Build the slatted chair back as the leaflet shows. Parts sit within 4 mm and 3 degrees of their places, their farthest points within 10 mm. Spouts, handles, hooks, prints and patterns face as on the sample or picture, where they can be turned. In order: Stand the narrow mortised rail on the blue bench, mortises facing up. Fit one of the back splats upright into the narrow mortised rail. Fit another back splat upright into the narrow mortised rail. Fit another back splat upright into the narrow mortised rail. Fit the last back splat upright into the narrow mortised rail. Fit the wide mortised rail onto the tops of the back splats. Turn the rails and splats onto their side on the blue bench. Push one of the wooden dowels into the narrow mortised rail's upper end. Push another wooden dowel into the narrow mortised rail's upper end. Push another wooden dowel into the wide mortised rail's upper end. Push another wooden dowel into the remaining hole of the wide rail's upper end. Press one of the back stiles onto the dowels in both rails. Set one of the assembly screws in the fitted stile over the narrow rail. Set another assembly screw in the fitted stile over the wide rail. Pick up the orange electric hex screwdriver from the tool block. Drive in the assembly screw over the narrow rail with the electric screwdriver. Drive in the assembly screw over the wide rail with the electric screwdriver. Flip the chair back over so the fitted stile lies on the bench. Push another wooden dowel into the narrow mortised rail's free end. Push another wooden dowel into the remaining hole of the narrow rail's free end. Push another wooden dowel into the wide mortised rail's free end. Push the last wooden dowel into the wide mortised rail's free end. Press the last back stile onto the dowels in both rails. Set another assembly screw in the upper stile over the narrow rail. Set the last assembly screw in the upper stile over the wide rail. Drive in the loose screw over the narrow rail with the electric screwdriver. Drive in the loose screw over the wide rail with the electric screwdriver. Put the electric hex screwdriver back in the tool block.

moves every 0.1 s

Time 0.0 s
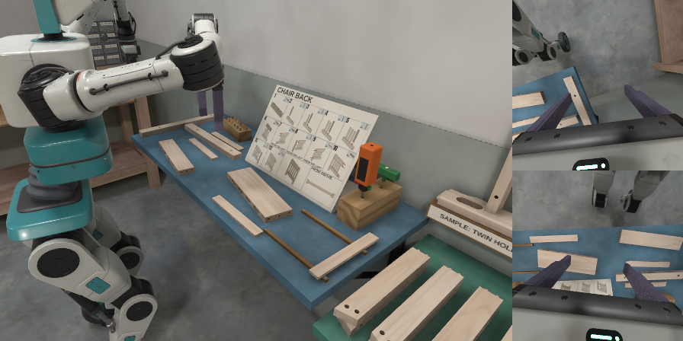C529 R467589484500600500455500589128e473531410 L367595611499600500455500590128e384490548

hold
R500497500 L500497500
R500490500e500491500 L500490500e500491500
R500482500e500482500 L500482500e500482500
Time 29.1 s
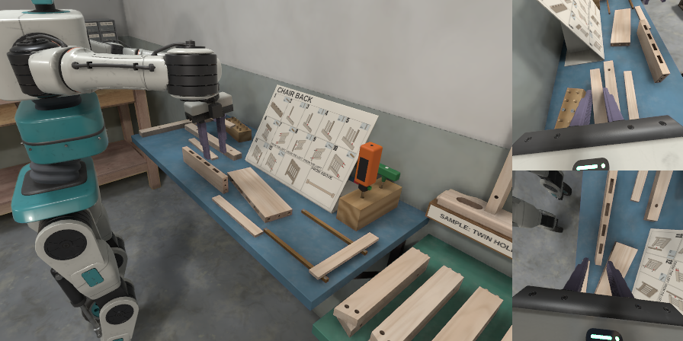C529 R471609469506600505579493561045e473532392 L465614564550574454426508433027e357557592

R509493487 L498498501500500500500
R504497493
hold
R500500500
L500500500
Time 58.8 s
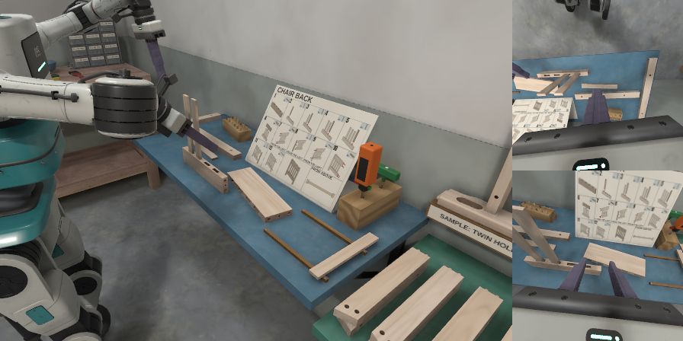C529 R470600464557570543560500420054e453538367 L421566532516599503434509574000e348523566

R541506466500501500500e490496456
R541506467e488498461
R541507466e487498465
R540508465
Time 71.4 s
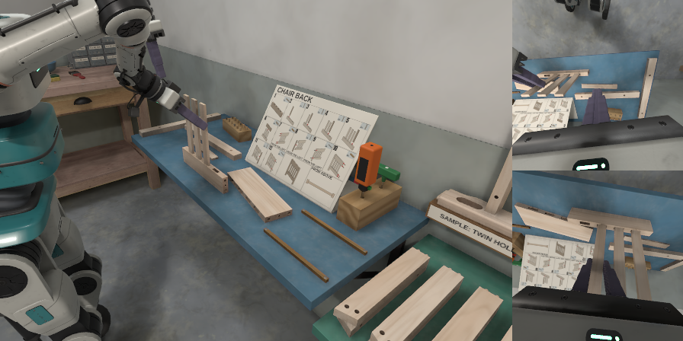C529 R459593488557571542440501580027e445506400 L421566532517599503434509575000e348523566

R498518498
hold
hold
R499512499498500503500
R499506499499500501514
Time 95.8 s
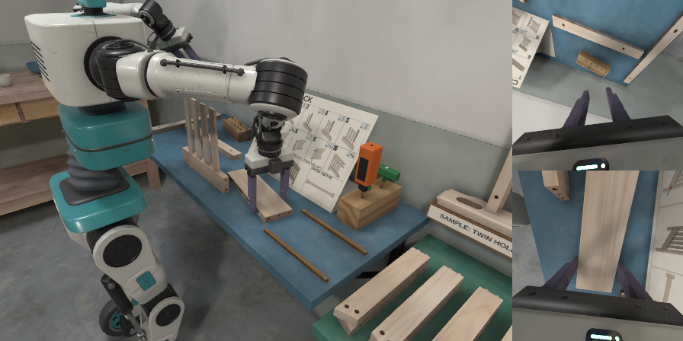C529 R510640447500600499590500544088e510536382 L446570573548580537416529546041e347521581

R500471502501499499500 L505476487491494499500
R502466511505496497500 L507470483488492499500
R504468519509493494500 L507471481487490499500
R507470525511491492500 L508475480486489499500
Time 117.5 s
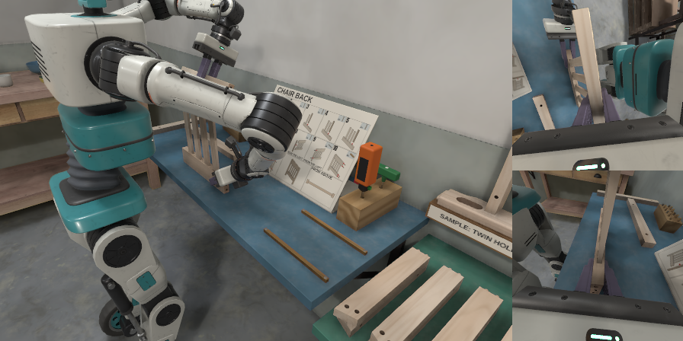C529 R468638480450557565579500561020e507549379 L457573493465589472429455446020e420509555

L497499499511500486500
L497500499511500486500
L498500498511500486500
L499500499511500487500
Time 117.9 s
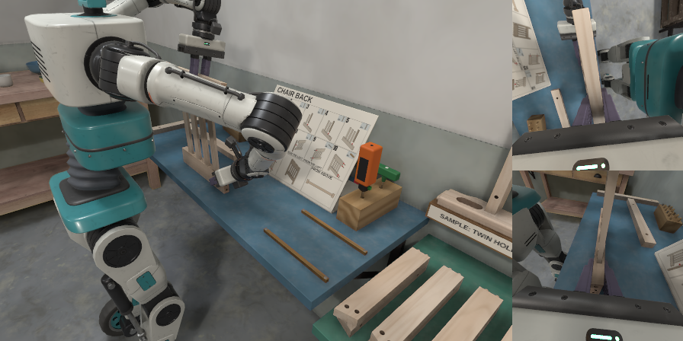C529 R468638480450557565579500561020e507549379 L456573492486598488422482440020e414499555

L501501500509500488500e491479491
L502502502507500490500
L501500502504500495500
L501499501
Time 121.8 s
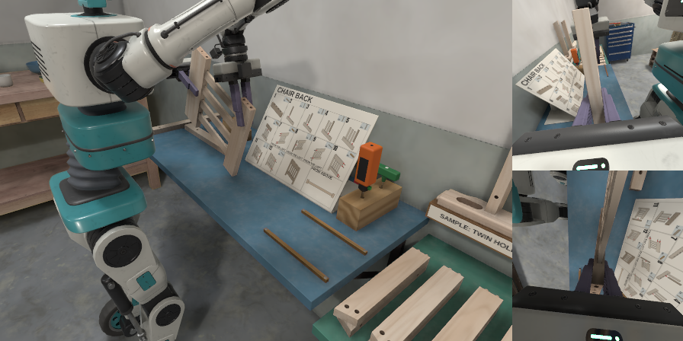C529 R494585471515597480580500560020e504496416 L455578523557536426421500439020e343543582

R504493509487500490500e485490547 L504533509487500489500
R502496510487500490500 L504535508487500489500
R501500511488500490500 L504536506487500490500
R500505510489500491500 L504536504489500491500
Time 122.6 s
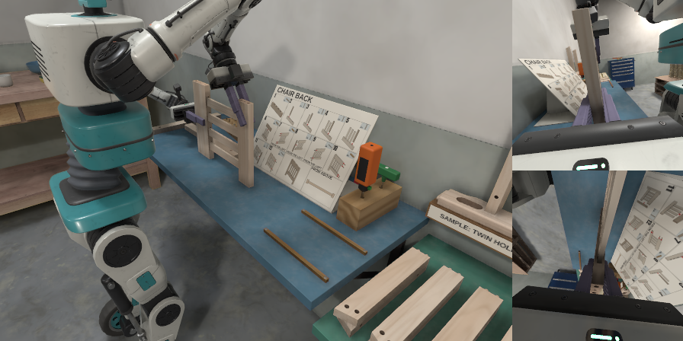C529 R495588478535582454580500560020e495497447 L458605527561500421421500439020e352567577

hold
hold
R500501500500500500528 L500499499500500499528
hold
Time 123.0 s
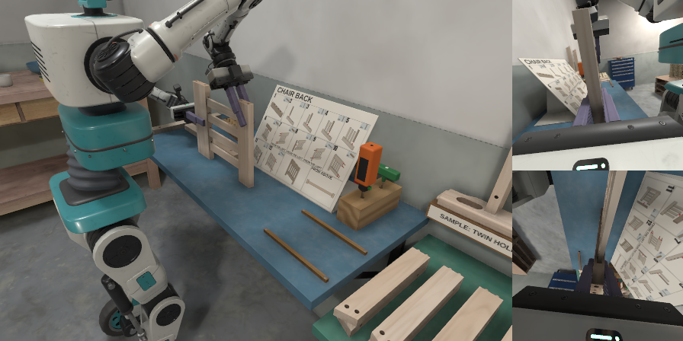C529 R495588478535582454580500560020e495497447 L458605527561500421421500439020e352567577

hold
R500501500
hold
hold
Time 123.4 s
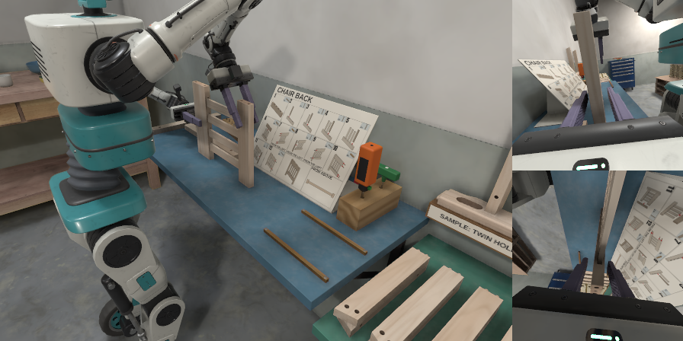C529 R495588478535582454580500560048e495497447 L458605527561500421421500439048e352567577

R500499500 L499501501
R498488502 L492501510
R497474504 L482501523
R495461506 L474500535
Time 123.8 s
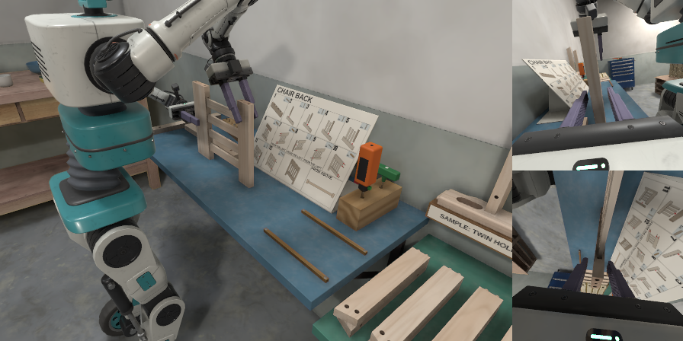C529 R495583478535582454580500560048e494495446 L454605532561500421421500439048e349565577

R495454506 L470499540
R503455499501499500500e492479483 L475497544501498502500e489485502
R514460490502499500500 L483493547502496504500
R522467483502499499500 L494488546503494506500
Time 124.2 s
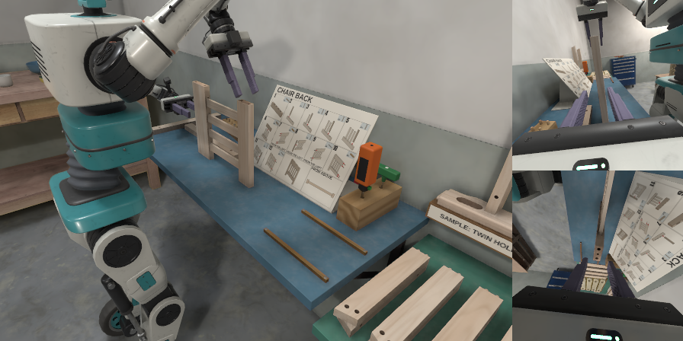C529 R496563478535583456579498561048e491486438 L443604551563503423423499436048e344559578

R525475480502499499500e501487468 L503486543503492508500
R521482483501499499500e495485473 L506488535503492507500
R514487488501499499500e495489481 L504491525503494505500
R507492494 L502495514501496503500
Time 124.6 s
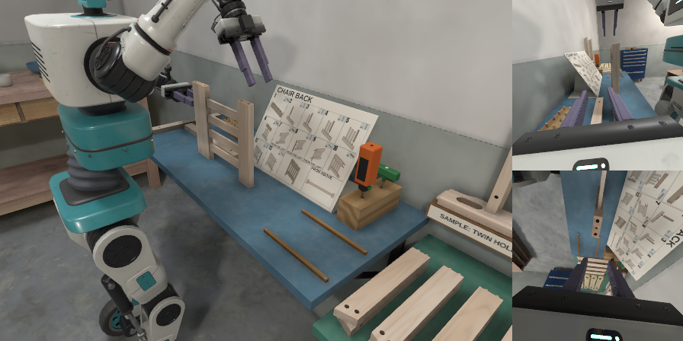C529 R505555471537583459578496562048e491481426 L444598567571513430430495428048e341553579

R503497498
L501500500
hold
hold
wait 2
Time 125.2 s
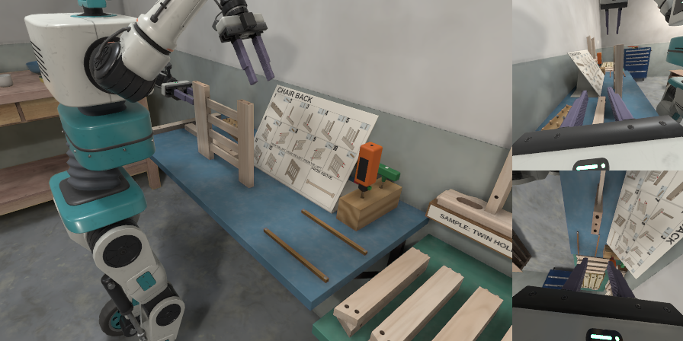C529 R506554470537583459578496562048e491481425 L445598568572514432432494427048e340553579

L500501499
hold
hold
hold
B500500492
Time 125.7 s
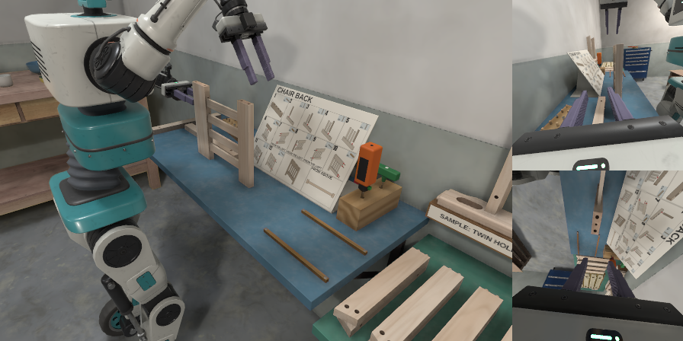C529 R506554470537583459578496562048e491481425 L445598568572514432432494427048e340553579

B500500476
R501500499 L501500500 B500500459
L502500499 B500500446
B500500441
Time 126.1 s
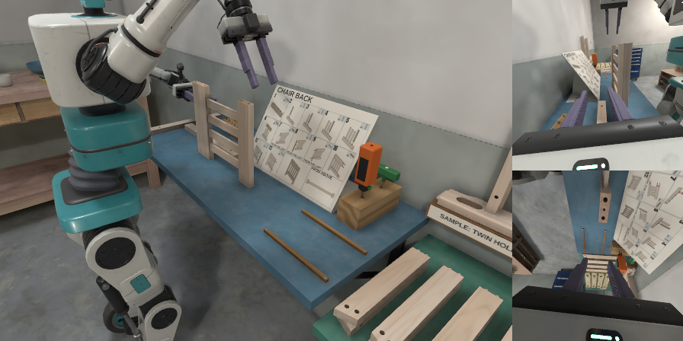C529 R507554457533583455585496553048e487481414 L458598561563514424424494435048e355553584

R500500499 B500500444
B500500453
B500500468
R499500501 B500500487
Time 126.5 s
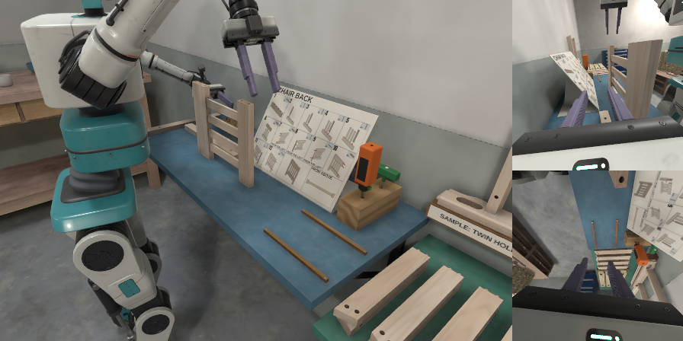C529 R507554440526583451591496541048e481481400 L473598550552514415415494447048e375553588

R499500502 L498500502
hold
L500500500
hold
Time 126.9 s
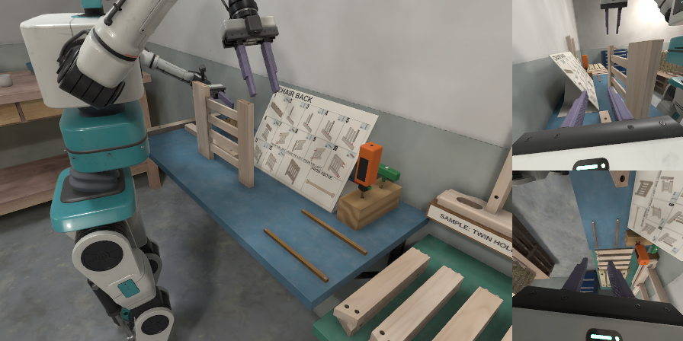C529 R506554441526583451591496540048e481481401 L473598551552514416415494447048e375553588

hold
hold
R502496499501502496500 L502503502504500502472
R507491496503504491500 L504507503509500505500
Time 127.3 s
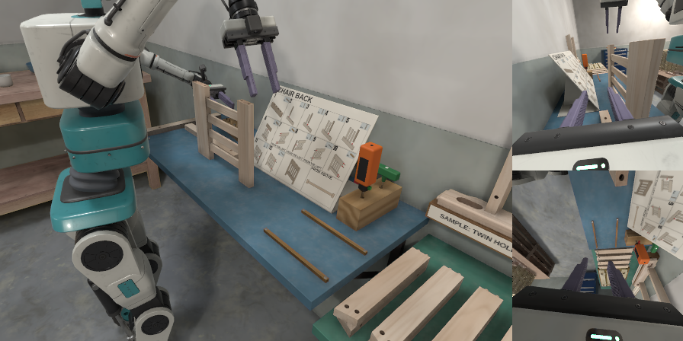C529 R507553440527583451592493539048e480480401 L473599551551516416415494447048e375553588

R516488489505504488500 L505509505513500506500
R525487481506502487500 L505510506515501507500
R532487473506499490500 L506510506516501508500
R535487468506495495500e495506454 L507511506516501508500
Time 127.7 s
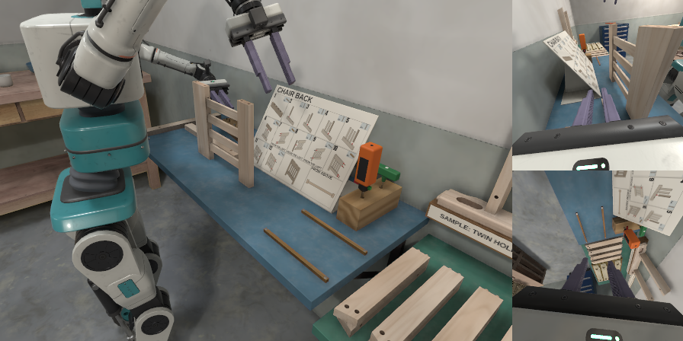C529 R517548433540581457590474535048e478479388 L475603553548539421415497447020e376549589

R533483466506492500500 L506511507516501508500
R528477466506489503500 L506511507516501508500
R520470469505488506500 L506510508516500508500
R512464473506488508500 L505510508516501508500
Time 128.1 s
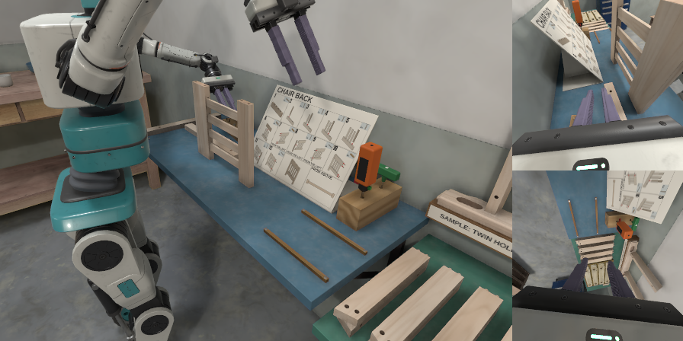C529 R529538418542586472585474546048e475485367 L478607556541562433415499447020e379546589

R504458480506489510500 L505510508516501508500
R499454486506490512500e492496495 L505510508516501508500
R496456495507492511500e495490507 L505510509516501509500
R495461502506495510500 L505509510516501509500
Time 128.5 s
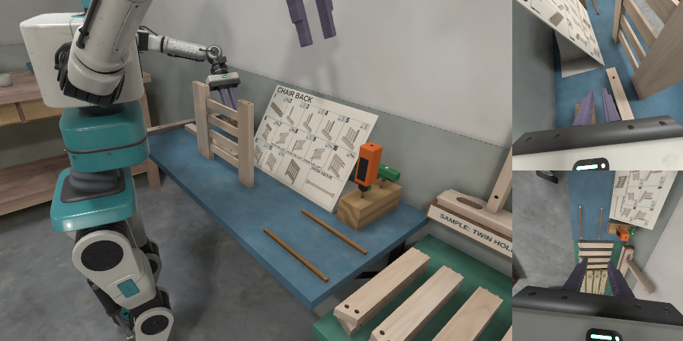C529 R530519412529595488581482556048e471485363 L480612560530581450414500449020e386543589

R497470504504497508500 L505509509516502508500
R498480505503498505500 L505509509516502508500
R499490503502499502500 L504508509516501509500e524490496
L504507509515501509500
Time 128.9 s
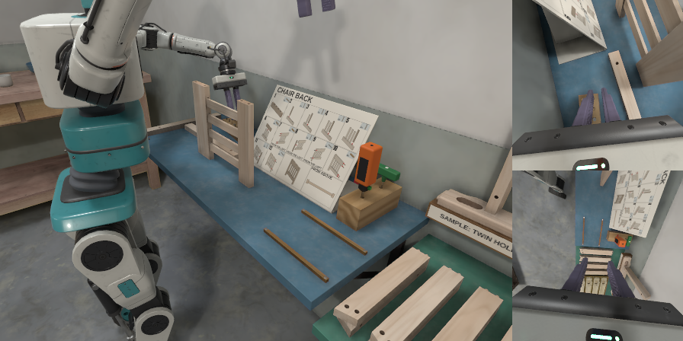C529 R528509413521597494580486558048e472482369 L482615564520593468413501451020e396540588

L505507510515502509500
L505507510515502509500
L504507509514501508500
L503507507512501506500
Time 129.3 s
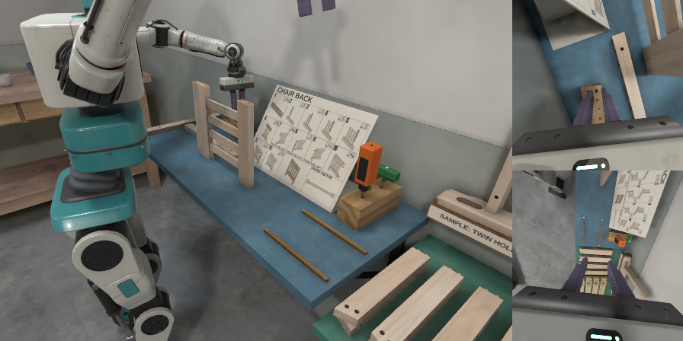C529 R528509413521597494580486558048e472482369 L485619568504600492412500453020e409537584

L502511505508501504500
L501513502504501502500
L500510501
hold
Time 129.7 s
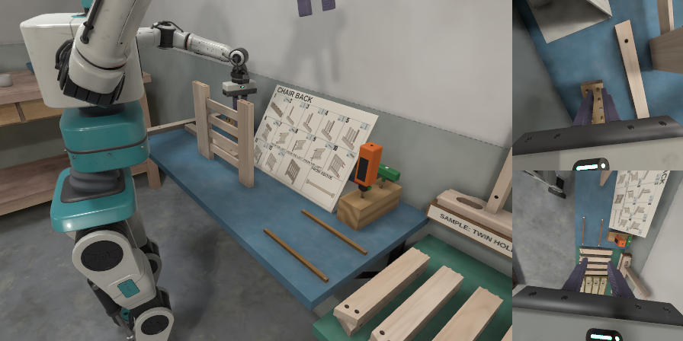C529 R528509413522597494580486558048e472482369 L485623570500600500411500454020e413539582

L500500500500500500500
hold
hold
L500506499
L500513498
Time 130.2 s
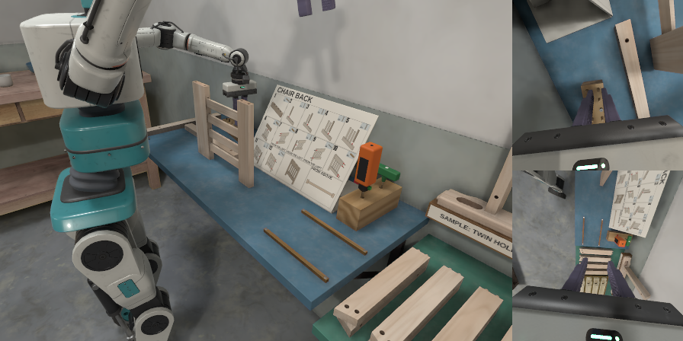C529 R528509413522597494580486558048e472482369 L485624570500600500411500454020e413539582

L500515498
L499512498
L499507499
hold
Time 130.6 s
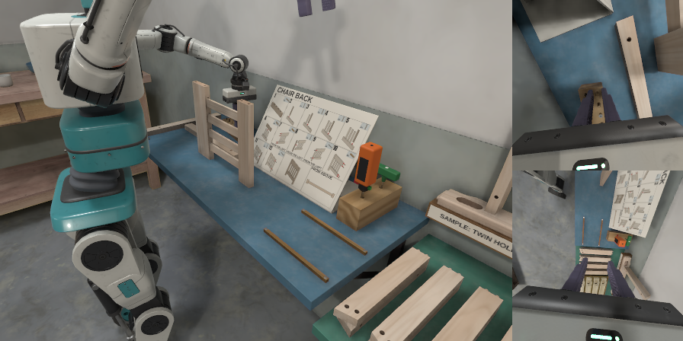C529 R528509413522597494580486558048e472482369 L485629569500600500411500454020e414541582

hold
L500500500500500500480
hold
hold
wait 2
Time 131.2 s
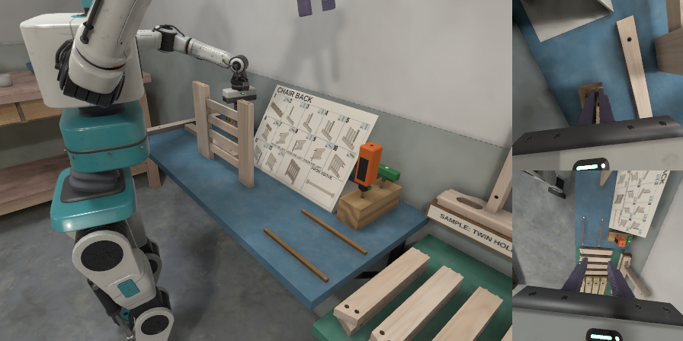C529 R528509413522597494580486558048e472482369 L485629569500600500411500454007e414541582

hold
hold
hold
L501485500
L501470498
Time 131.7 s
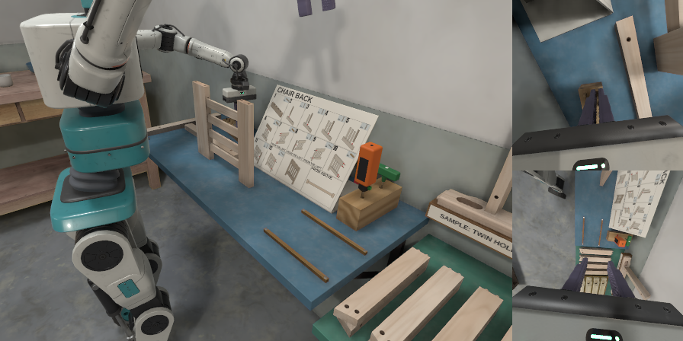C529 R528509413522597494580486558048e472482369 L485627569500600500411500454006e413540582

L501466489
L501469478
L503470466e509483495
L504469459
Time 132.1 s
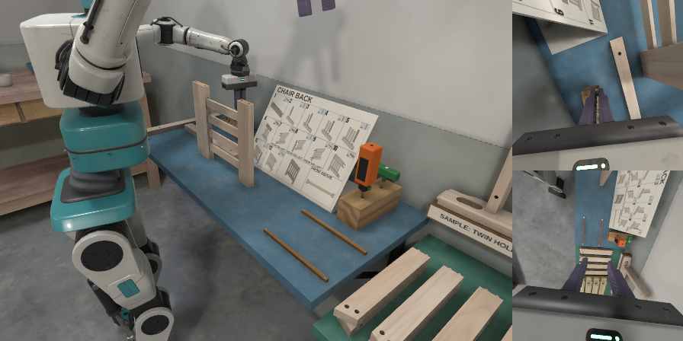C529 R528509413522597494580486558048e472482369 L486613560501600500411500454006e415534582

L504468456
L504467457500499500500
L504466458
L505465459
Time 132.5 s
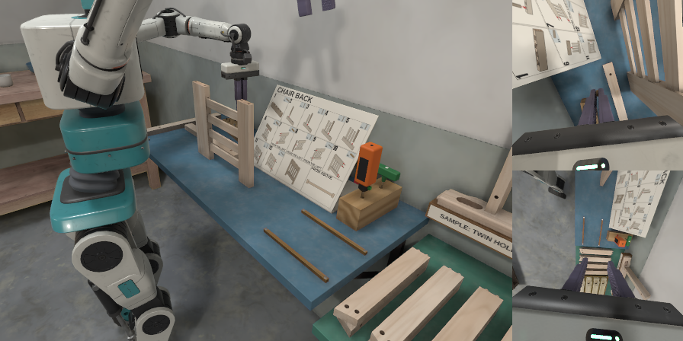C529 R528509413522597494580486558048e472482369 L488598541501600500412501453006e422527577

L505464460
L504463460
L504463460
L504463461
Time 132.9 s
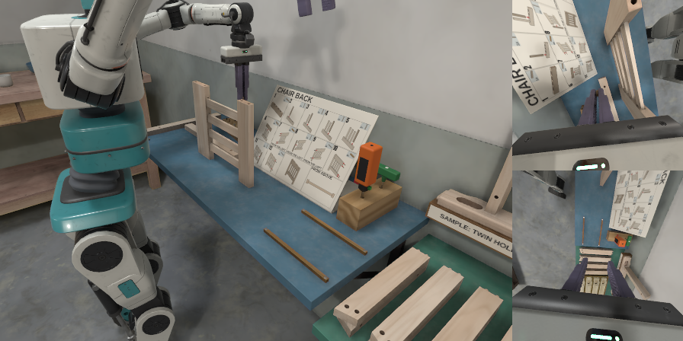C529 R528509413522597494580486558048e472482369 L490581523500600500412500453006e430519569

L505463461
L505464460
L505466459e518477468
L505468457500501500500
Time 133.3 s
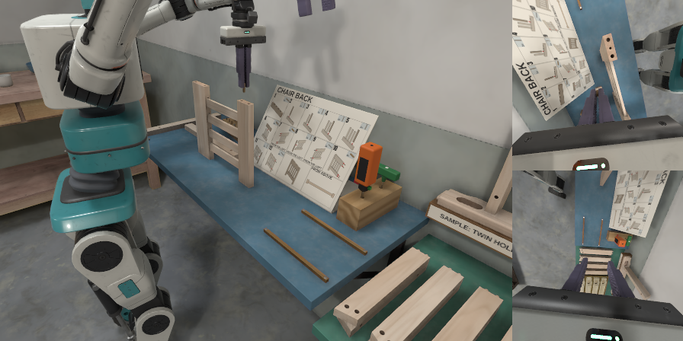C529 R528509413522597494580486558048e472482369 L492565505500600500412500453006e438510556

L505473453
L505481451500500500500
L506494454
L505505459
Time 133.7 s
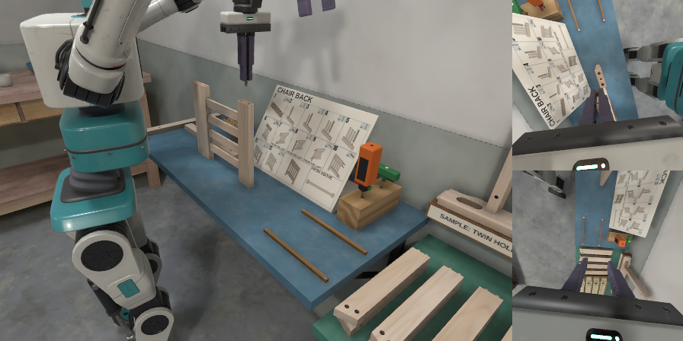C529 R528509413522597494580486558048e472482369 L494557484500600501411500454006e446504539

L503513473
L502516487
L501511496
hold
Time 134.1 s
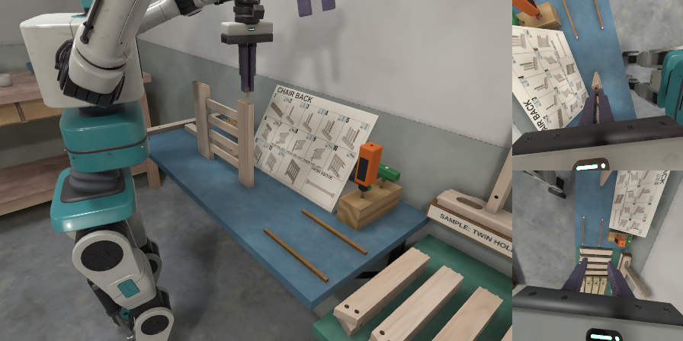C529 R528509413522597494580486558048e472482369 L495562476500600500411500454006e448506534

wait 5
L500500501
hold
L500500501
hold
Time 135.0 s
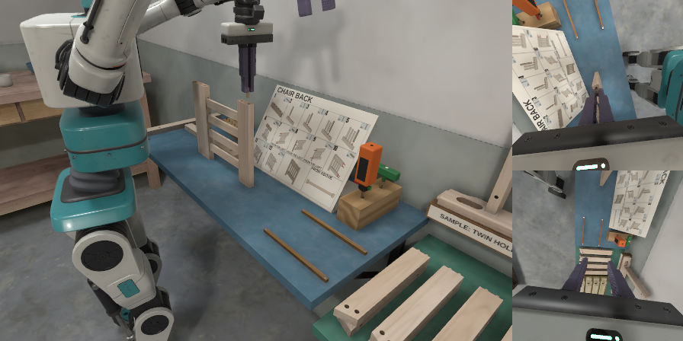C529 R528509413522597494580486558048e472482369 L495563477500600500411500454006e448506534

hold
L502503501
L504507501
L503508501
L501508500
